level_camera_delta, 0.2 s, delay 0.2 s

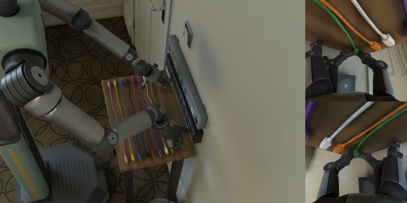R 184 1530 839, 53 82 -22, 40 -1 92, 6, tips 0 -14 144, 23 88 140, 0 10 145, -23 80 145. L 89 1529 1234, 38 82 43, -76 1 66, 6, tips 0 12 144, 23 -85 142, 0 -12 145, -23 -84 143. Base. Camera 1551, 3 82 58, 100 -4 0

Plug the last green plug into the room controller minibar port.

R470450499501494499494t500524487i500500500m500466479r500498501 L472450490500508499494t500480490i500508504m500531483r500497498 B500500500
